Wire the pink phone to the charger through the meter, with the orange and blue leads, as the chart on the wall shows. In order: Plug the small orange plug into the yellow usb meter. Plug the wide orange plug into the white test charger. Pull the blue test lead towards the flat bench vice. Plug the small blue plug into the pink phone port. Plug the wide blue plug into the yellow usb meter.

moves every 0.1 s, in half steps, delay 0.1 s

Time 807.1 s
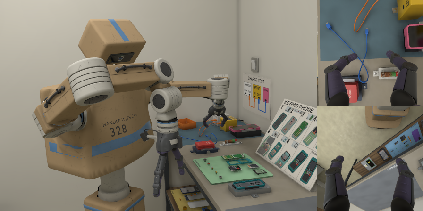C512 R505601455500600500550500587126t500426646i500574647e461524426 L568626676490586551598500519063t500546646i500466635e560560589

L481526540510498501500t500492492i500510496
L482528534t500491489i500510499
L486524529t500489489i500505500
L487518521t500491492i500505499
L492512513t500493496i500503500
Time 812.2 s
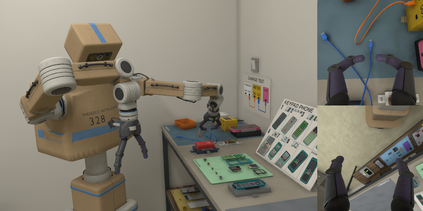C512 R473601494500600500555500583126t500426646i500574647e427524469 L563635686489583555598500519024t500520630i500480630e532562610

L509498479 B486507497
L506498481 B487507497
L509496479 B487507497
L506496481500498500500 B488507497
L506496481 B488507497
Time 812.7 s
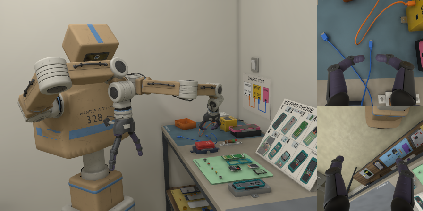C512 R468601501500600500556500583126t500426646i500574647e422524476 L564635686489583555598500520024t500520630i500480630e529561615

L506496483 B488506497
L506496483 B489505498
L504496482 B490505498
L504496484500498500500 B490505498
L503498488 B491505498
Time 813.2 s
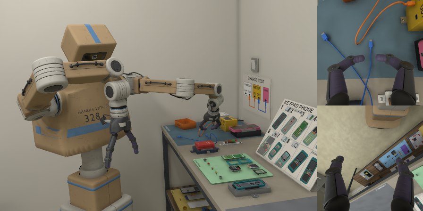C512 R464601506500600500557500582126t500426646i500574647e418524481 L564635686489583555598500519024t500520630i500480630e526560619

L503498488 B492504498
L503496488 B492504499
L501494488 B493504499
L501496492 B494503498
L501498492 B495502499
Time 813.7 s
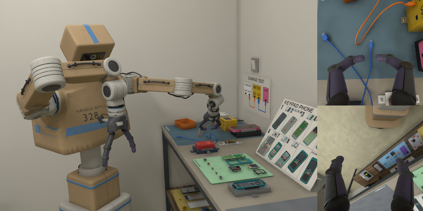C512 R462601510500600500557500582126t500426646i500574647e415524485 L563635686489583555598500519024t500520630i500480630e524559622

L501496492 B495502499
L499496494 B496502499
L499496496 B497502499
hold
B499501500
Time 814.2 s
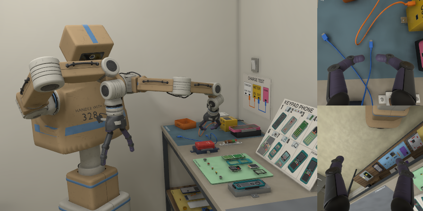C512 R460601512500600500558500582126t500426646i500574647e414524487 L564635686489583555598500519024t500520630i500480630e523559624

hold
hold
hold
hold
L495510507
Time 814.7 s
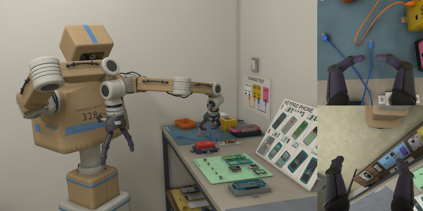C512 R460601512500600500558500582126t500426646i500574647e414524487 L563635686489583555598500519024t500520630i500480630e523559624

L494526517
L493536525
L492540529500502500500
L492536529
L491530527
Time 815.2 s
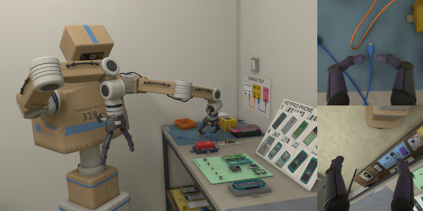C512 R460601512500600500558500582126t500426646i500574647e414524487 L562645693489583555598501518024t500520630i500480630e524566628

L493520521
L494510513
L495504507
hold
hold
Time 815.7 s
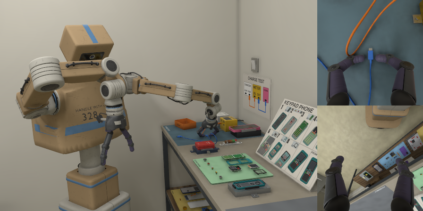C512 R460601512500600500558500582126t500426646i500574647e414524487 L562648696490583555598500518023t500520629i500480630e524568631

Li500500501
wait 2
L496500501t500495501i500504501
hold
Li500505500
Lt500497500i500505500
Li500505500
Lt500498500i500505500
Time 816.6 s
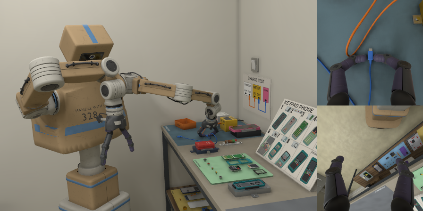C512 R460601512500600500558500582126t500426646i500574647e414524487 L562648696490583555598500518012t500515630i500486630e525568631

Lt500497501i500504501
Lt500501500i500501500
Lt500500499i500503498
Lt500499498i500504497
L496500500t500497499i500504498
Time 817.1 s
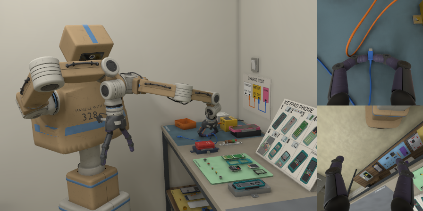C512 R460601512500600500558500582126t500426646i500574647e414524487 L562648696490583555598500518009t500514629i500489630e524569631

hold
Lt500496499i500506498
L496490498t500490496i500515492
L497478496t500484491i500523484
L499464494500502500500t500484490i500524483
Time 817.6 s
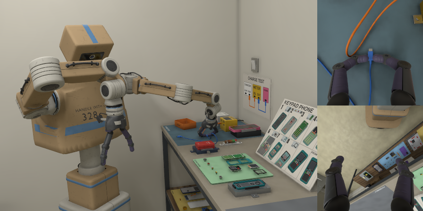C512 R460601512500600500558500582126t500426646i500574647e414524487 L562647696490583555598500518007t500513629i500489630e524567630

L499454492500506502500t500488492i500519487
L501444490498516504500t500492495i500515491
L505436491495528507500t500493496i500512493
L515430490493542511500
L522428489492550513500t500492495i500514492
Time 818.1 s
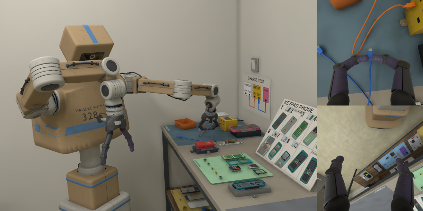C512 R460601512500600500558500582126t500426646i500574647e414524487 L564634694495584554600504502007t500513629i500489630e523560625

L531440490491554511500t500490494i500517490
L539456493491556509500t500488492i500519487
L545474495489556507500t500487491i500522485
L545488495490556503500t500485489i500524482
L545500495490558499500t500487491i500522485
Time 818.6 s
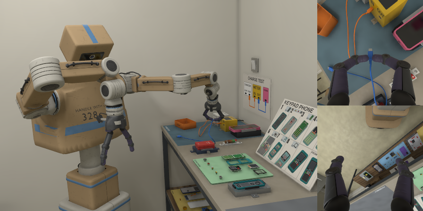C512 R460601512500600500558500582126t500426646i500574647e414524487 L575623691513589544587511453006t500512629i500489630e524555628

L543508497490560497500t500485489i500524482
L538518499491558495500t500483488i500526480
L532528500493558493500
L526536503495558491500
L520540502495556491500
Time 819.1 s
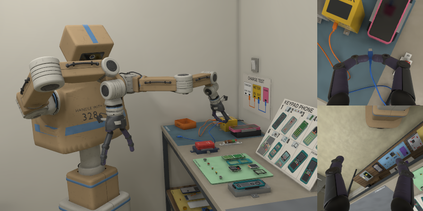C512 R460601512500600500558500582126t500426646i500574647e414524487 L587629690536591522546503411006t500512629i500489630e527560635

L512538503495546491500
L506532503497534492500
L502524502499522494500
L500518500t500485489i500524482
Lt500488492i500520487
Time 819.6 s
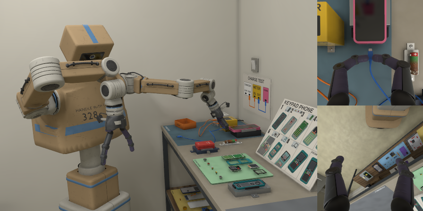C512 R460601512500600500558500582126t500426646i500574647e414524487 L590637691545589509520500402006t500512629i500489630e528566642

L498500500500502500500t500492495i500515491
Lt500493496i500512493
hold
hold
L500496502
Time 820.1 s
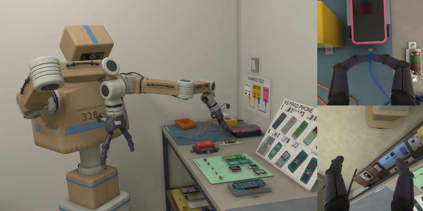C512 R460601512500600500558500582126t500426646i500574647e414524487 L590638691545589509519500402006t500513629i500489630e528566642

L506496503
L508496501
L506496501
L504496502
L504496502
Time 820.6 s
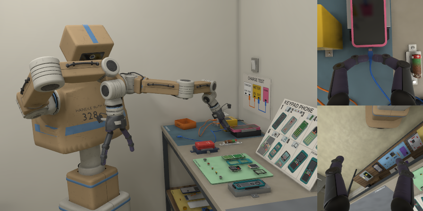C512 R460601512500600500558500582126t500426646i500574647e414524487 L592639691545589509519500402006t500513629i500489630e528566644

L502496502
L500496502
Lt500491494i500515490
L500496502t500489493i500518488
L502496502500500498500t500487491i500520486
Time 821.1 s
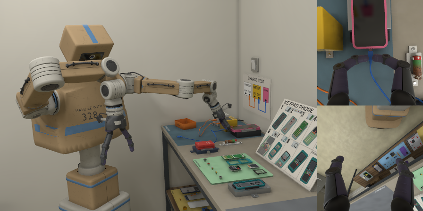C512 R460601512500600500558500582126t500426646i500574647e414524487 L593638692545589509519500402006t500513629i500489630e528565645

L504496502t500486490i500522484
L504498502500500498500t500484489i500525482
L506498503t500483488i500526480
hold
L508498503
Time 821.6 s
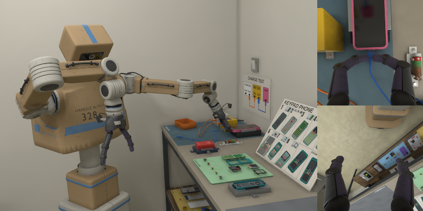C512 R460601512500600500558500582126t500426646i500574647e414524487 L593638692545589509519500402006t500512629i500489630e528566646

L510498503
L510498503
L510498503
L512498503
hold
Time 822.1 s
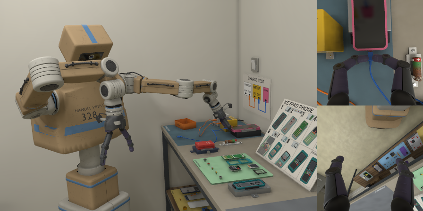C512 R460601512500600500558500582126t500426646i500574647e414524487 L594638692545589509519500402007t500512629i500489630e528565646

hold
hold
L512500503
L514500504
hold
hold
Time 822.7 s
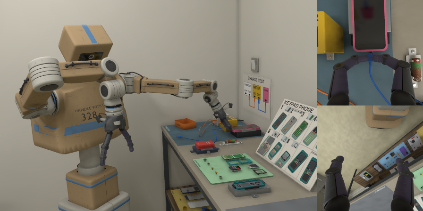C512 R460601512500600500558500582126t500426646i500574647e414524487 L595638692545589509519500402007t500512629i500489629e529565647

hold
hold
L512502503
L514502504
hold
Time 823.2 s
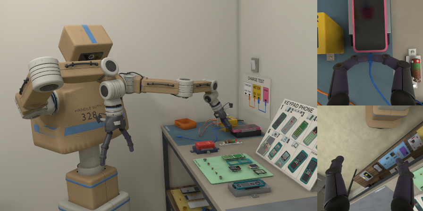C512 R460601512500600500558500582126t500426646i500574647e414524487 L595638692546589509519500402007t500512629i500489629e529565647

hold
hold
hold
hold
L502500502
L496496500
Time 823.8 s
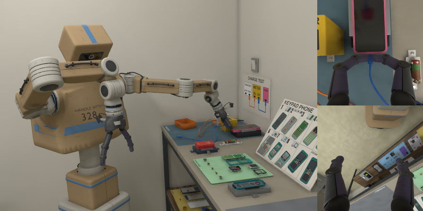C512 R460601512500600500558500582126t500426646i500574647e414524487 L596637692546589509519500402007t500512629i500489630e529565648

L494496499500498498500
L492494499501498494500
L490494499501500488500
L490494497504500482500t500485489i500524481
L488496497505500476500t500488492i500520486
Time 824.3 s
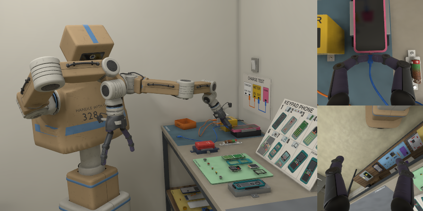C512 R460601512500600500558500582126t500426646i500574647e414524487 L595637692553584510520500402006t500512629i500489630e528567641

L488496497505498472500t500492495i500515491e486518452
L490498499508498471500i500514491
L490500499508498469500
L490500499508500469500t500492495
L490500499508500469500t500490494i500517489
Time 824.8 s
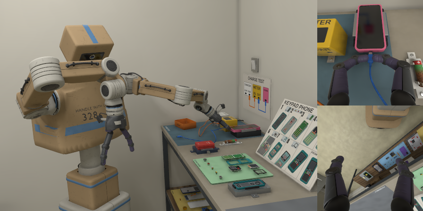C512 R460601512500600500558500582126t500426646i500574647e414524487 L593637692573567516521500402006t500513629i500489630e523573629

L490502499508498469500t500489493i500519487
L492502499506498468500t500487491i500522484
L494502499506500468500t500485490i500524482
L494502499508500471500t500484488i500526479
L496500500507498477500
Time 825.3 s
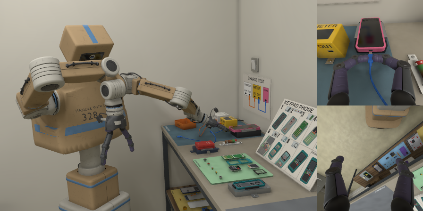C512 R460601512500600500558500582126t500426646i500574647e414524487 L592638692588544519521500402006t500512629i500489630e522574628

L498498500504498480500
Lt500485490i500524482
L498496502503500494500t500488492i500520486
Lt500492495i500515491
L498496500t500493496i500512493
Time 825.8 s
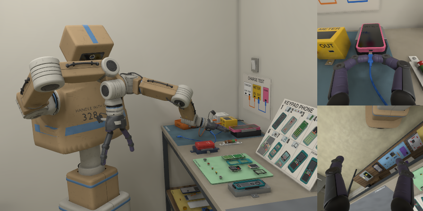C512 R460601512500600500558500582126t500426646i500574647e414524487 L592638692591536521522501402006t500512629i500489630e524573632

hold
hold
L500496500498502500500e495514495
L504496499e491516489
L506496499e493516491
L504496500e493516493
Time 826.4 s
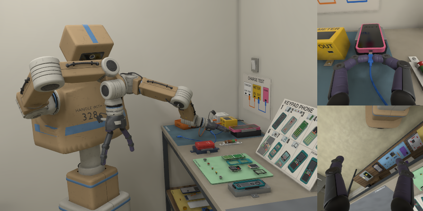C512 R460601512500600500558500582126t500426646i500574647e414524487 L594638692591536519521500402006t500513629i500489630e523576631

L504496500e493516493
L504496500e495514495
Le495514495
L500496502
L500496502e493514495
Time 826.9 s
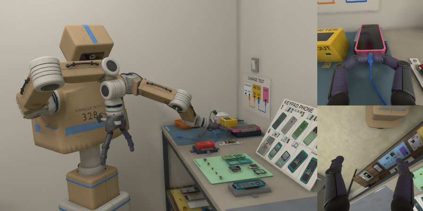C512 R460601512500600500558500582126t500426646i500574647e414524487 L595638692591536520521500402006t500513629i500489630e522579630

L502496500t500492495i500514491e491516493
Lt500490494i500516489e495512495
Lt500488493i500519487
L500496500t500487492i500521485
Lt500485490i500524482
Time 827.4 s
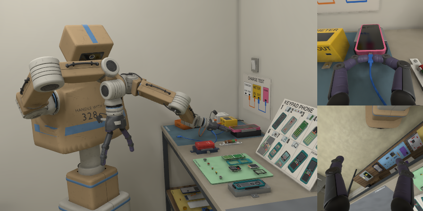C512 R460601512500600500558500582126t500426646i500574647e414524487 L595638692591536520521500402006t500512629i500489630e520581629

Lt500483489i500526480
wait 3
L500498500e494512497
Le491518495
L500498500
L500498500
L502498500
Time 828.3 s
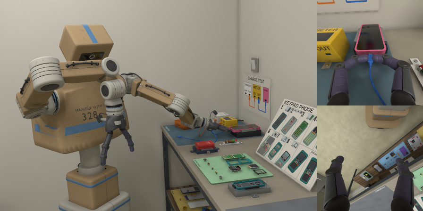C512 R460601512500600500558500582126t500426646i500574647e414524487 L595639692591536520521500402006t500512629i500489630e519583628

hold
L504498500
hold
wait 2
L504498500500500498500
L506498501500500496500
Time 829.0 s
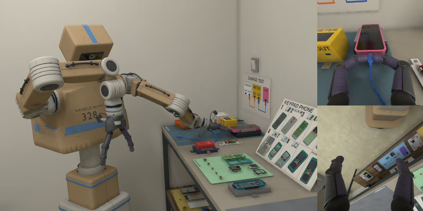C512 R460601512500600500558500582126t500426646i500574647e414524487 L595639692591536520521500402006t500512629i500489630e519583628

L508498503500500496500e497514506
L510498503500500496500e494518503
L510496503500500496500e494518503
L512496501500500496500e496516503
L512496501
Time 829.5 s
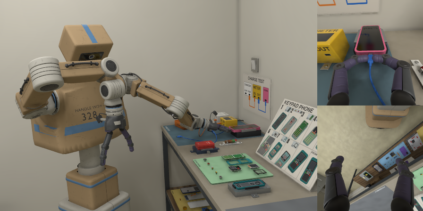C512 R460601512500600500558500582126t500426646i500574647e414524487 L596639692592533520522500402007t500512629i500489630e518587629

L514496502500502496500
hold
L510496501
L510496501500500500500
hold
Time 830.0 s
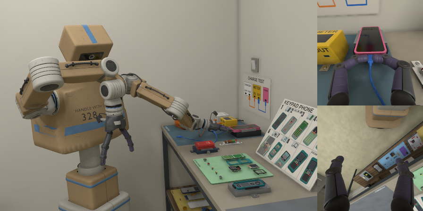C512 R460601512500600500558500582126t500426646i500574647e414524487 L597639692593532520521500402007t500512629i500489630e518587629

hold
L502496500
L494496497e493508493
L492496497
hold
hold
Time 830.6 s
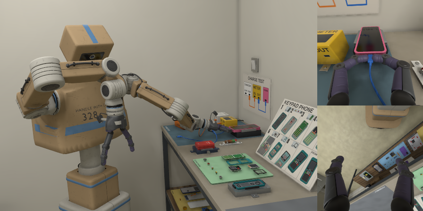C512 R460601512500600500558500582126t500426646i500574647e414524487 L597639692593532520521500402006t500512629i500489630e517588628

L496496500t500487491i500521485
L498494500t500496497i500508496
L496490500t500501500i500499500
L492482497t500503500i500497500
L486472496t500505500i500495500
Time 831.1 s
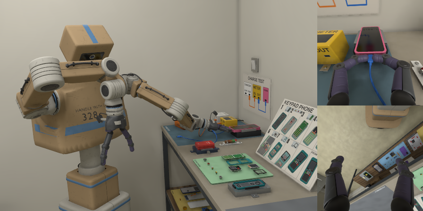C512 R460601512500600500558500582126t500426646i500574647e414524487 L596638692593532520521500402009t500513630i500488631e517588628

L480466496t500510500i500489499
L480464498498496502500t500507500i500491500
L484468500495492505500i500494500
L486472498493484511500
L486476498490474519500
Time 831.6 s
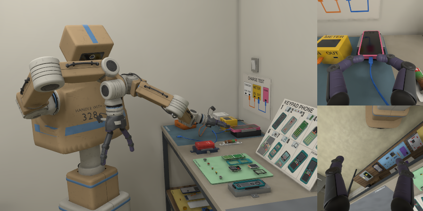C512 R460601512500600500558500582126t500426646i500574647e414524487 L592630692591535523525498403027t500522630i500478630e516582621

L484474496487464527500e490436450
L481474494484458532500e497418459
L475476493486456533500e501414474
L470478494488452535500
L468478496490450533500
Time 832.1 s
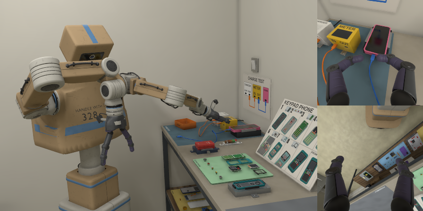C512 R460601512500600500558500582126t500426646i500574647e414524487 L587625691568558545557497418028t500522630i500478630e515563612

L466478496492450531500
L460480495495448528500
L456482499497446526500
L448484498499444522500
L442484497500442516500
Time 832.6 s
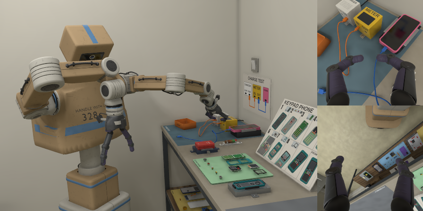C512 R460601512500600500558500582126t500426646i500574647e414524487 L576621691525573563588511453028t500522630i500478630e516551613

L436486498501442510500
L430490499503442508500
L426492499504442502500
L424496499502442496500
L422498498501440492500
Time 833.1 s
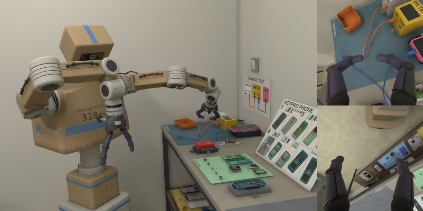C512 R460601512500600500558500582126t500426646i500574647e414524487 L558619690486573567599516502028t500522630i500478630e518545617

L421502500499442490500
L421506500497442488500e507460527
L425510501498444486500
L433514504496448483500
L441518503494454483500
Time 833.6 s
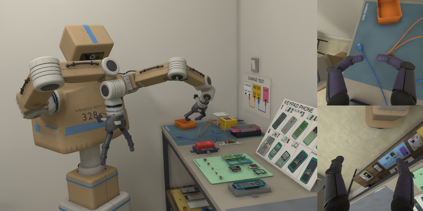C512 R460601512500600500558500582126t500426646i500574647e414524487 L537622689464577552585505552028t500522630i500478630e519536624

L455520503494462485500
L469520504494472487500
L481520504495484493500
L490516503498492498500
L494508501
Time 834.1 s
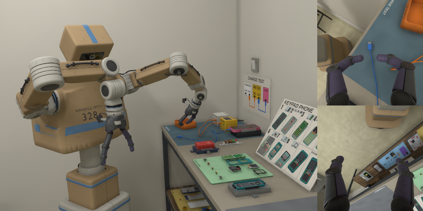C512 R460601512500600500558500582126t500426646i500574647e414524487 L528628690460583538569500572028t500522630i500478630e521534630

L496500500
hold
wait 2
Lt500502503i500498503
Lt500512511i500488511
Lt500530517i500469517
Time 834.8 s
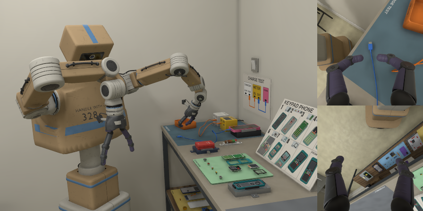C512 R460601512500600500558500582126t500426646i500574647e414524487 L528629690460583538568500573035t500526634i500474635e521534630

Lt500542513i500461513
Lt500534506i500466506
Lt500523499i500477499
hold
Li500495499
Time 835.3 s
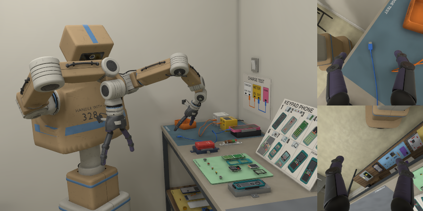C512 R460601512500600500558500582126t500426646i500574647e414524487 L528629690460583538569500573126t500573647i500428647e521534630

hold
Lt500494500i500513501
Lt500483505i500527505
Lt500471507i500540504
Lt500472505i500537499
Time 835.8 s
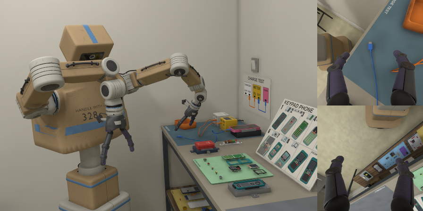C512 R460601512500600500558500582126t500426646i500574647e414524487 L528629690460583538569500573090t500558651i500451651e521534630

Li500528496
Lt500489500
Lt500491498
Lt500490497
Lt500489496
